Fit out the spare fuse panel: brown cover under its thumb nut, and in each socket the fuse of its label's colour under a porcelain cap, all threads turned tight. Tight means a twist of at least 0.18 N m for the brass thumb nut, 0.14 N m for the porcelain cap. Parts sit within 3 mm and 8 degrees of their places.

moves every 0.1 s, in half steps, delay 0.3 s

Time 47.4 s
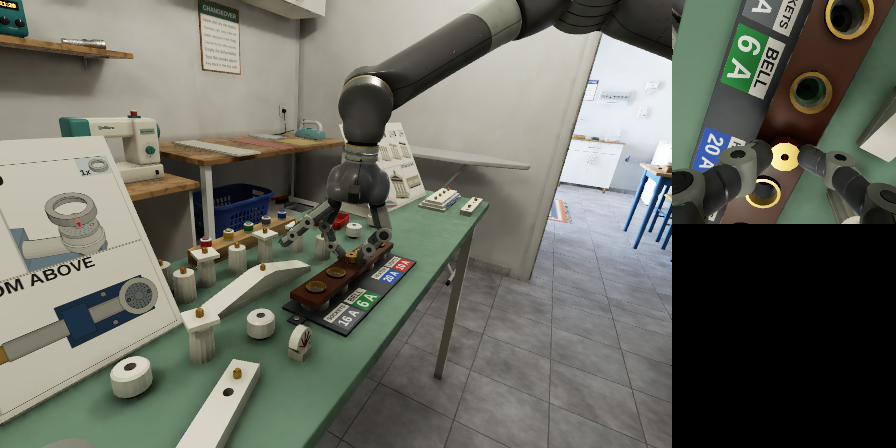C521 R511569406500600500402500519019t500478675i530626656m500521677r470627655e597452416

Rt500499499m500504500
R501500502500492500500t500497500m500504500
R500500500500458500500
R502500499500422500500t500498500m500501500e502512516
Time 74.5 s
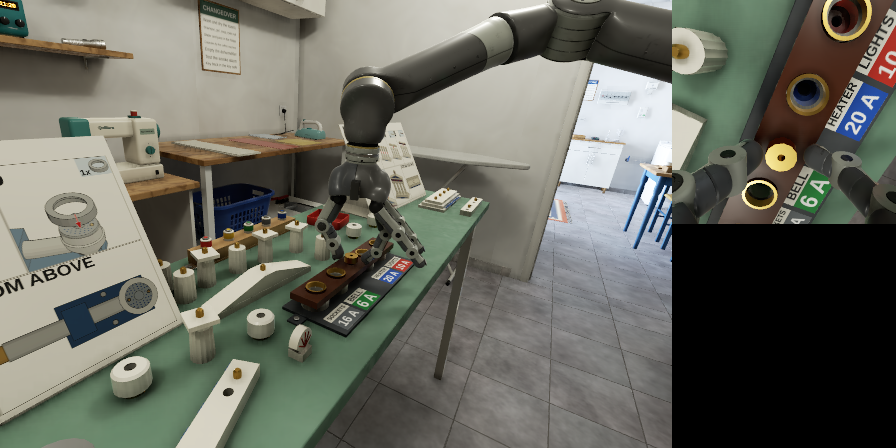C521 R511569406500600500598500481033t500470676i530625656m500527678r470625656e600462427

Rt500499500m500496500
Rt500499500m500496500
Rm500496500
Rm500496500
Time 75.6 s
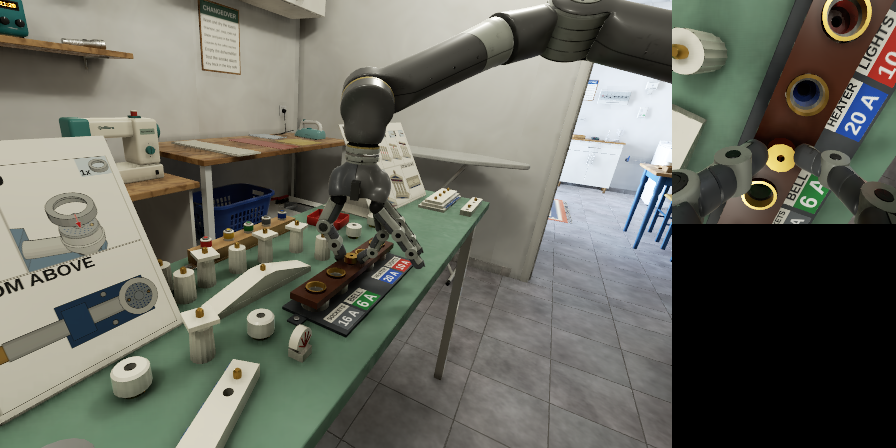C521 R511569406500600500598500482019t500475675i530621660m500518678r470621660e600462427

Ri500492505r500492505
Ri500492505r500492505
Ri500492505r500492505
Ri500492505r500492505
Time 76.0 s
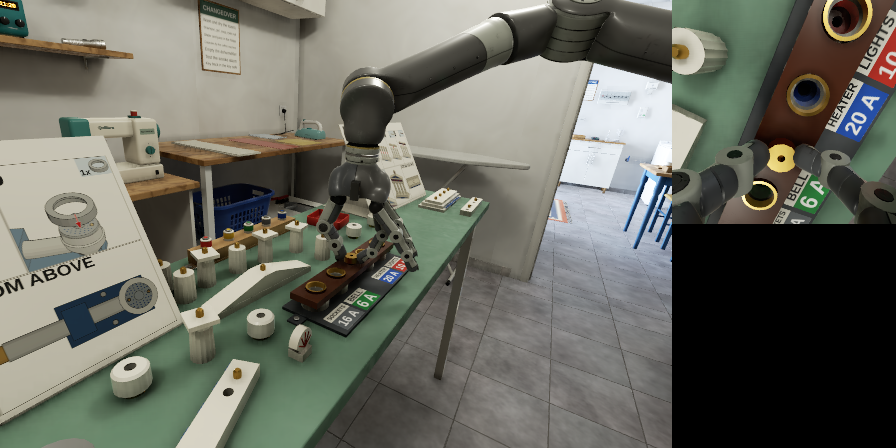C521 R511569406500600500598500482018t500476675i530612667m500518677r470612667e600462427

hold
R500496500
hold
hold
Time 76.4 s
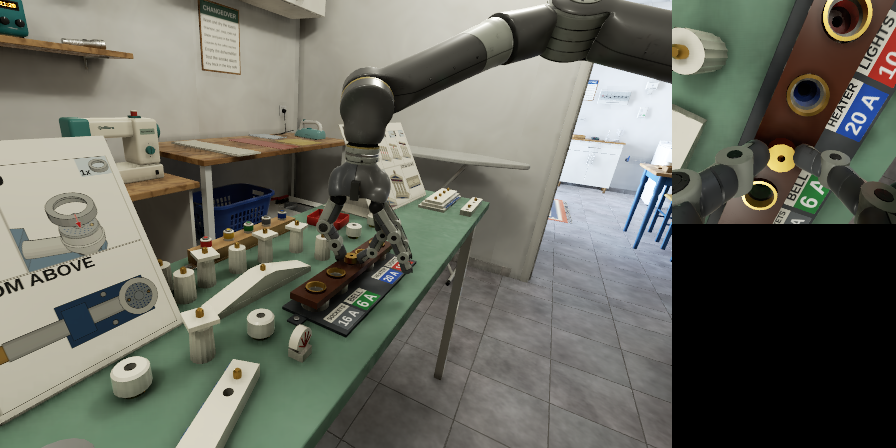C521 R511569406500600500598500482018t500476675i530603673m500518677r470603673e600462427

Ri500509494r500509494
Ri500513492r500513492
Ri500513492r500513492
Ri500513491r500513491
Ri500512491r500512491
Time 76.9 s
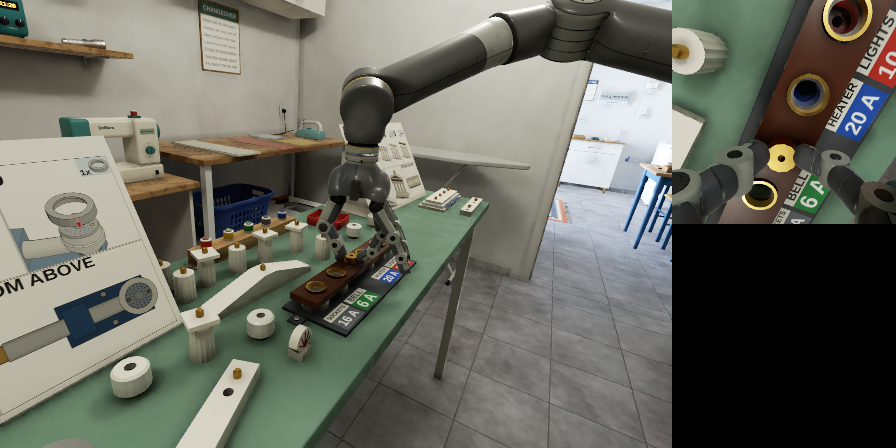C521 R511569406500600500598500482018t500476675i530603673m500518677r470603673e600462427

Ri500510492r500510492
Ri500508493r500509492
hold
hold
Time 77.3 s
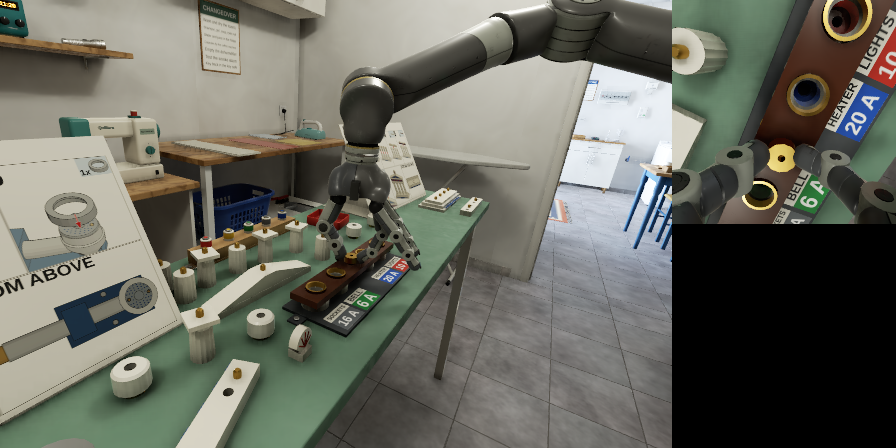C521 R511569406500600500598500482018t500476675i530617663m500518677r470617663e600462427

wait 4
R500496500500542500500
R500496500500584500500
R500496500500596500500e500494497
R500496500500596500500
R500496500500598500500
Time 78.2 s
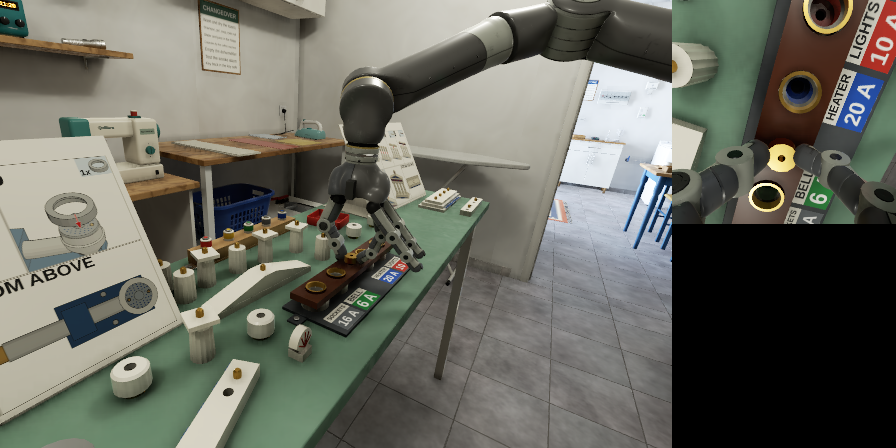C521 R511569406500600500592500460018t500476675i530623659m500518677r470623659e600462427

R498496501501598502500e499490493
R498496501501598502500
R497496502500598500500
R497496502500598500500e498496494
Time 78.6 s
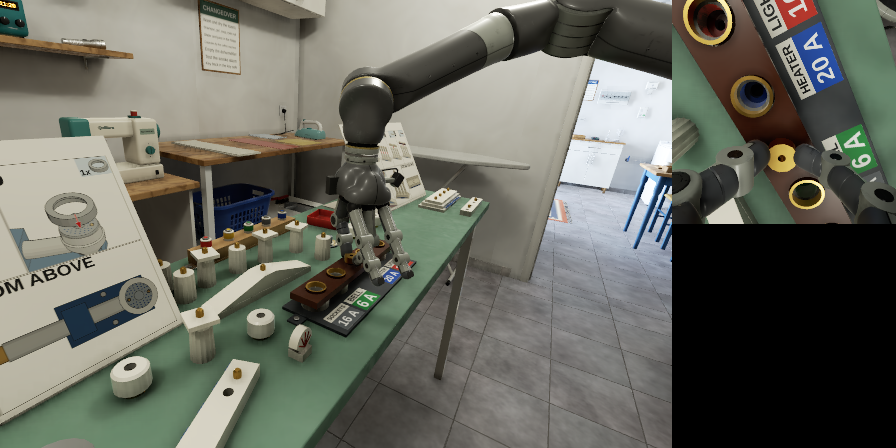C521 R511569406500600500540500409018t500476675i530623659m500518677r470623659e599460425

R498496504500596500500
R498496504500596500500
R498496504501598502500
R499496506501598502500e499490493
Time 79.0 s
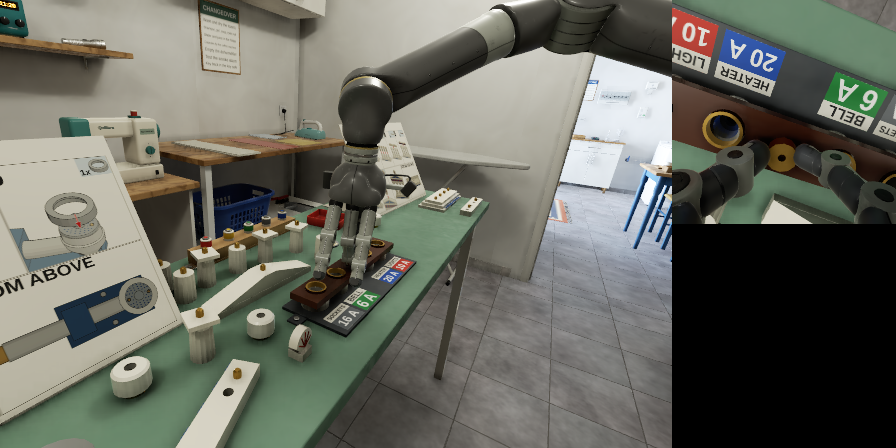C521 R511569405500600500467500406018t500476675i530623659m500518677r470623659e599459424

R499496506500598500500
R501496507500598500500
R501496507500592500500
R502496506500570500500e499494496
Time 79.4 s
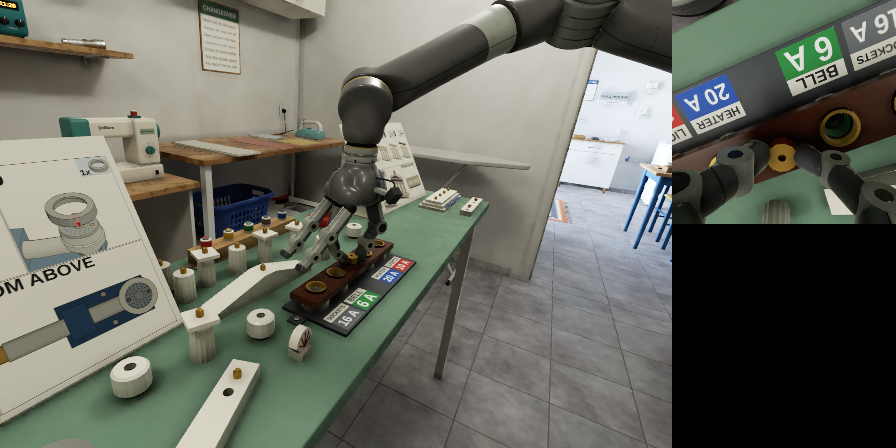C521 R510569405500600500412500453018t500476675i530623659m500518678r470623659e598457422

R502496506500546500500
R502496506500524500500
hold
hold
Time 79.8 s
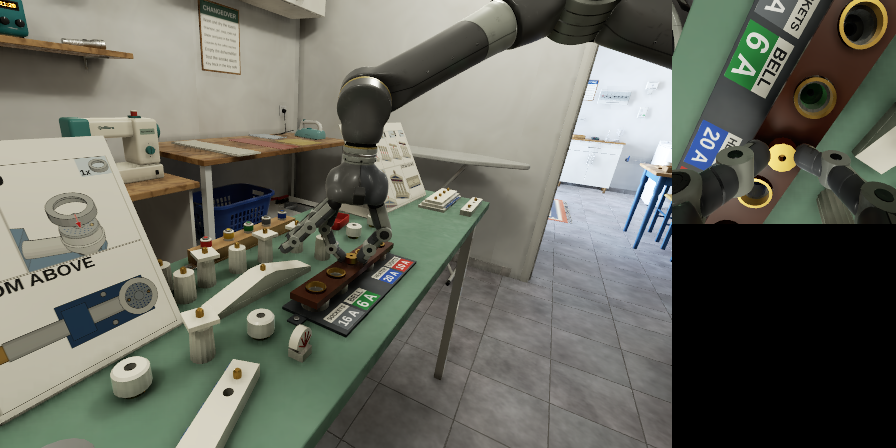C521 R510569405500600500401500511018t500476675i530623659m500518678r470623659e598456420

R502496506502506499500
R502496506502512499500
R502496506500522500500
R502496506500530500500
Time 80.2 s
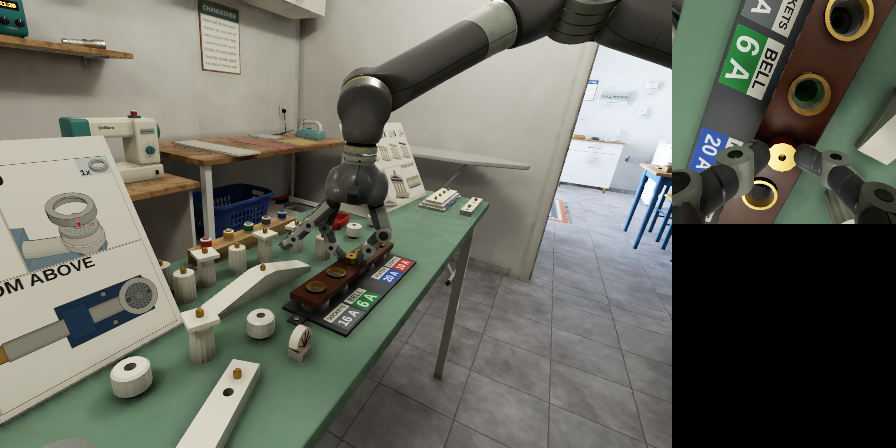C521 R510569406500600499402500518019t500476675i530623659m500518678r470623659e598455420

R502496506500522500500
hold
hold
Rt500517493i500503497m500474488
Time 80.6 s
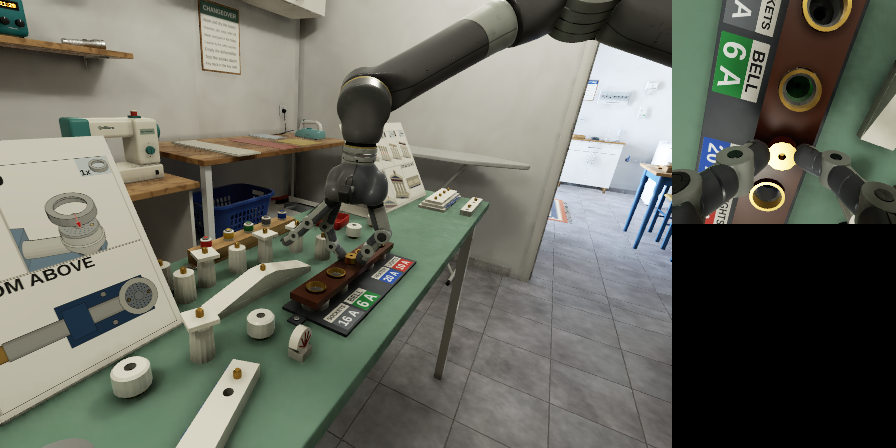C521 R510569406500600500406500533019t500476676i530623659m500518678r470623659e598455419

R502494503t500506498i500501499m500491497r500501499
Rt500499500i500501500m500501500r500501500
Rt500498500m500502500
Rt500497500i500501499m500502500r500501499
R501498502t500496500i500500501m500503500r500500501
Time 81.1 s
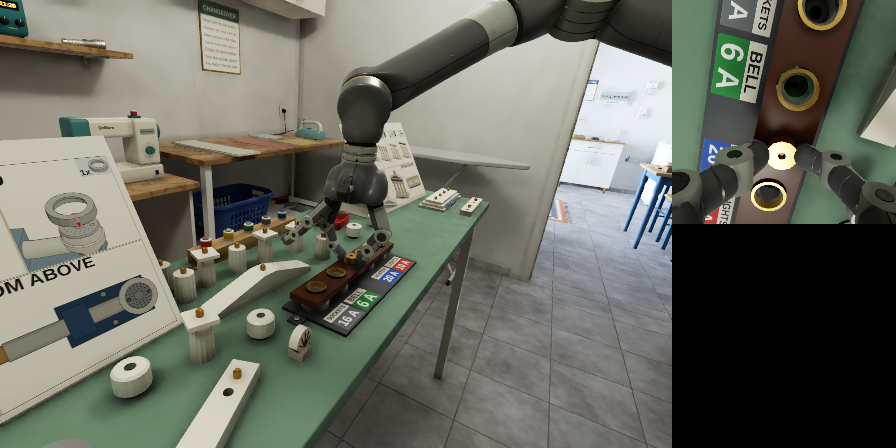C521 R510569406500600500406500534020t500476676i530622659m500519678r470623659e598455419

R501486502t500495500i500501499m500507500r500501499
R500468500t500498500i500501499
R502450499m500504500r500501499
R502438499i500504496r500504496
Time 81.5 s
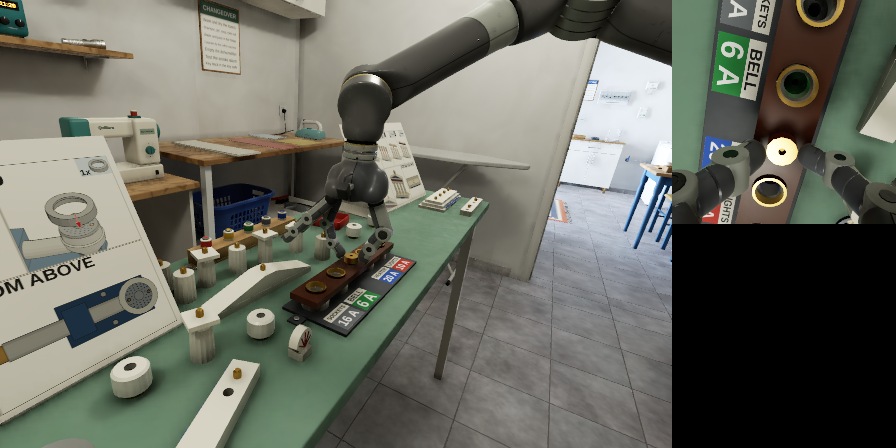C521 R510568406500600500406500535027t500472676i530623658m500522678r470624658e598454419

R500430500e516468498
R500432500i500505496e513472497
R501460502i500503497r500505496e508484497
R500488500i500504496
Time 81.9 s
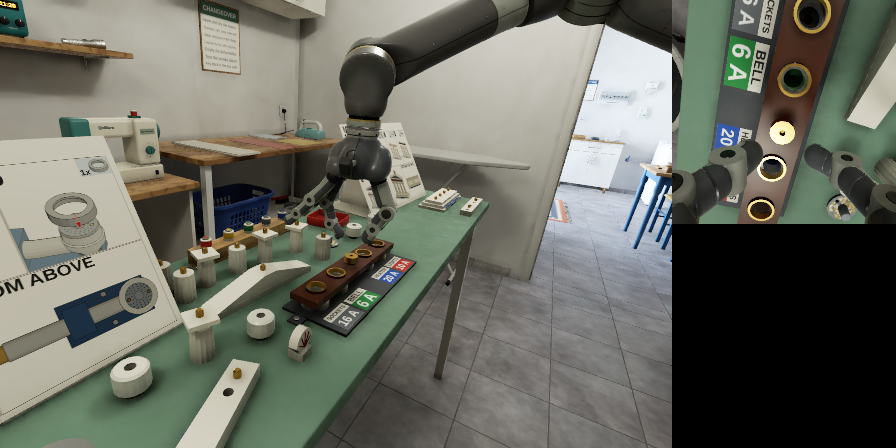C521 R510558406499600500406500535034t500470676i530621660m500528678r470621660e600448418

Ri500501499r500503497
Ri500501499
hold
hold
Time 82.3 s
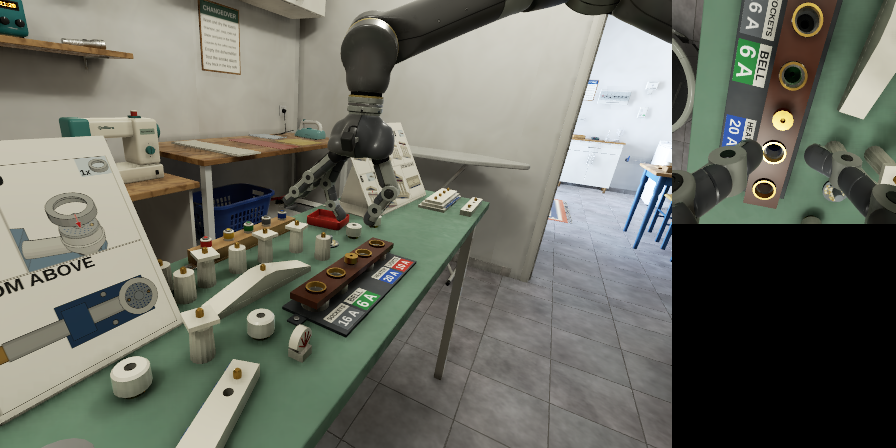C521 R510549406500600500406500535034t500470676i530624657m500528678r470625657e602444418

R500502500
hold
hold
hold
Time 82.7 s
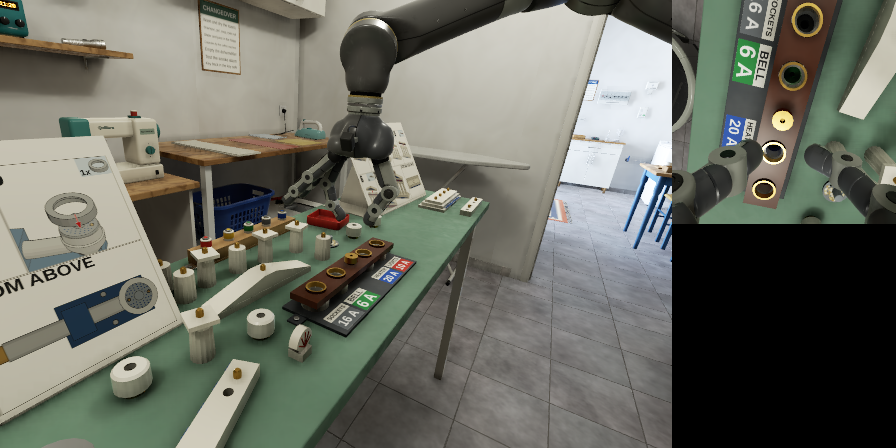C521 R510549406500600500406500535034t500470676i530625657m500528678r470625657e602445418

B501500502
R500500500 B503500508
B506500517
B510500526
R500500497 B514500534
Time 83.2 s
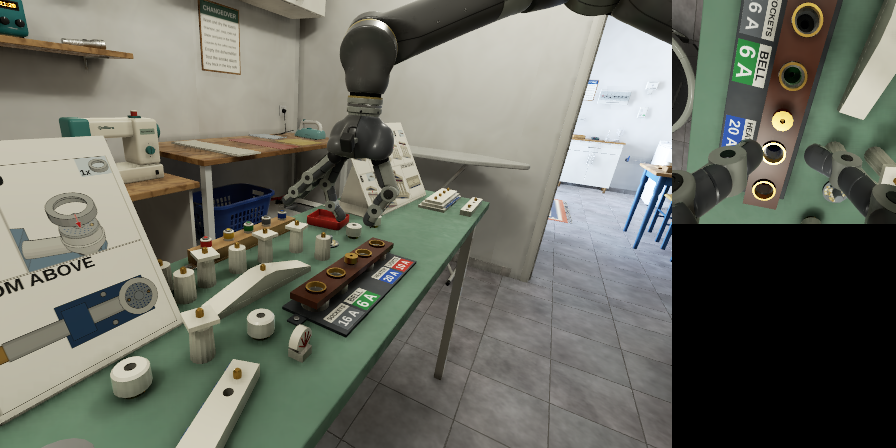C521 R510549406500600500406500535034t500470676i530625657m500528678r470625657e602445417

R500500497 B517501543
R499500498 B519501550
R499500496 B522501556
B524501562
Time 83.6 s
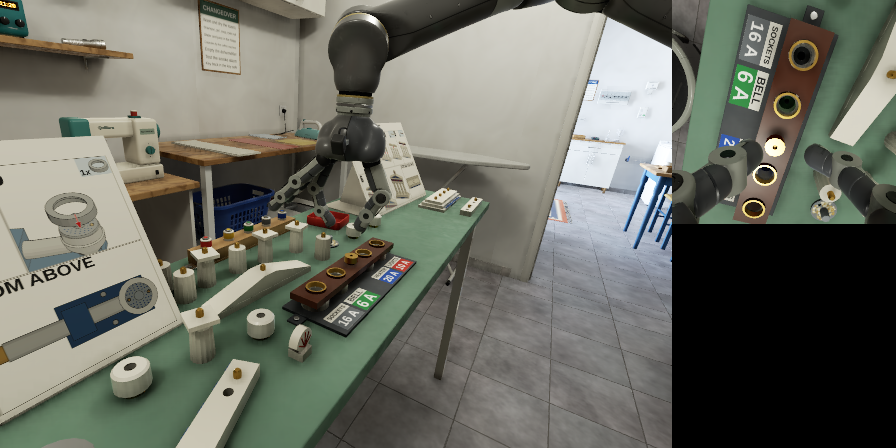C521 R506549398500600500404500529034t500470676i530625657m500528678r470625657e595445414

B526502568
B528502573
B530502575
R500500500 B531502577
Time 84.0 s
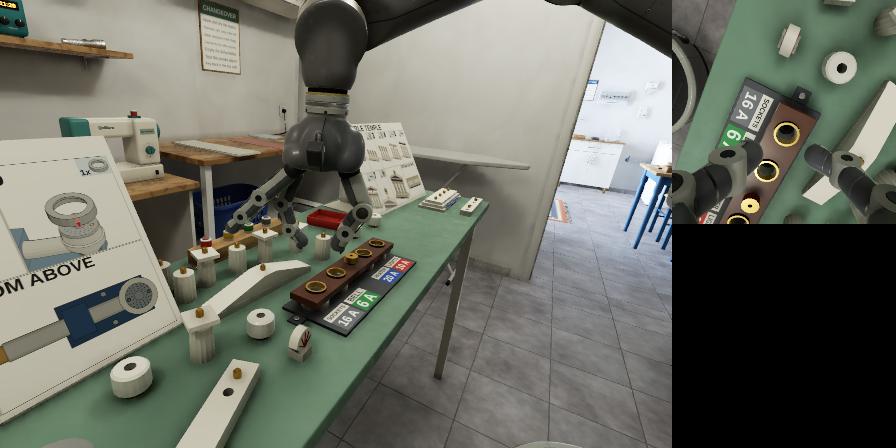C521 R494549371500600499401500511034t500470676i530625657m500528678r470625657e580445404

B531502579
B531503581
B531503581
B531503578
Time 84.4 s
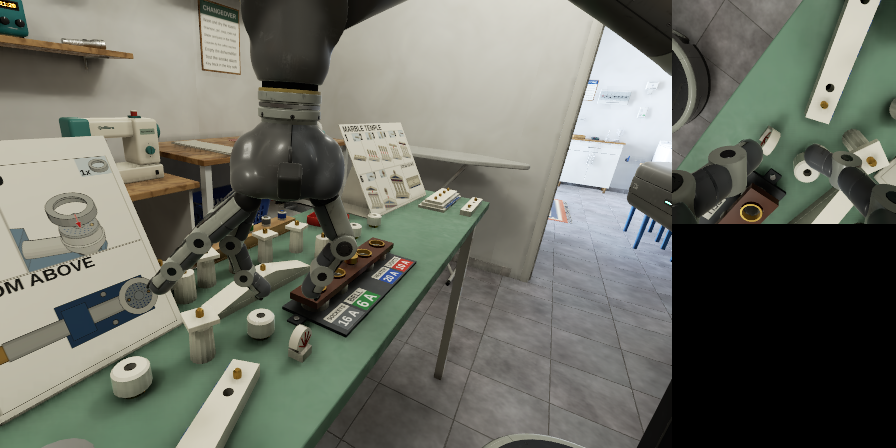C521 R487549335500600500401500488034t500470676i530625657m500528678r470625657e564445387

B530502575
B528502571
B527502569
B525502564
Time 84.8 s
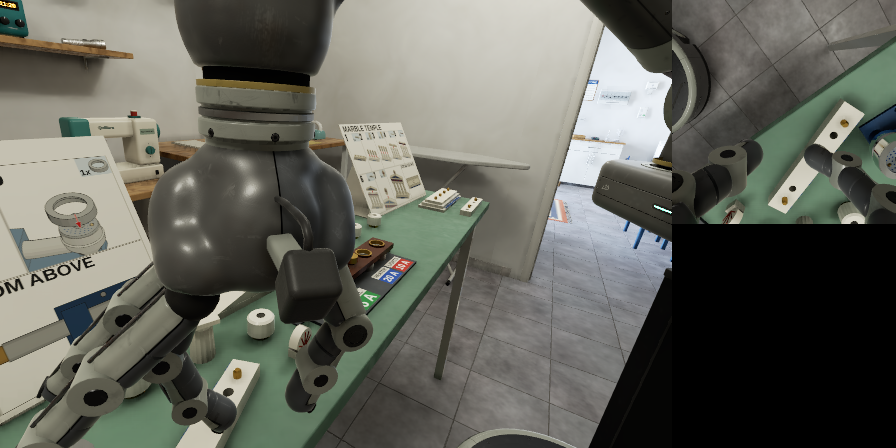C521 R490549295500600500407500464034t500470676i530625657m500528678r470625657e550445365

B523502558
B520502551
R498498501 B517501543
B514501535
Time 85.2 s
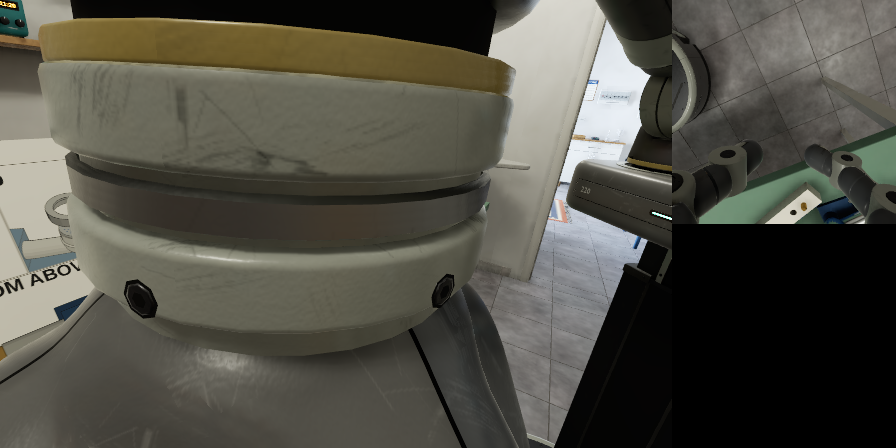C521 R499549263500600500417500445034t500470676i530625657m500528678r470625657e544445344

R498500504 B511501528
B507501520
B504501511
R500498503
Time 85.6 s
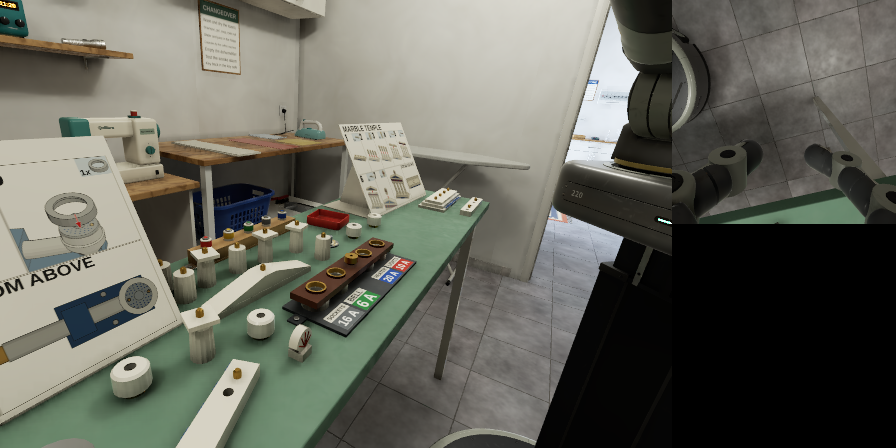C521 R508549244500600500425500434034t500470676i530625657m500528678r470625657e542445330

hold
hold
hold
R473496508492506509500 B500500500
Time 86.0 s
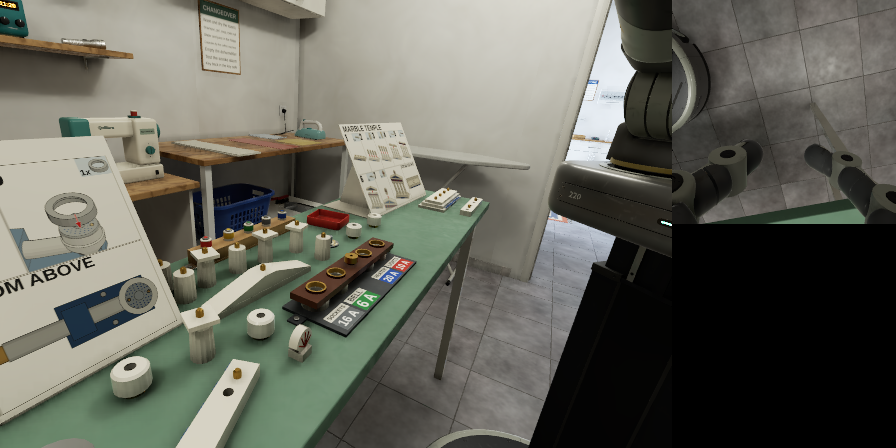C521 R511549239500600500427500431034t500470676i530625657m500528678r470625657e541445326

R445492520483514521500
R432490546478516524500
R432492566477514523500
R439494581479514522500
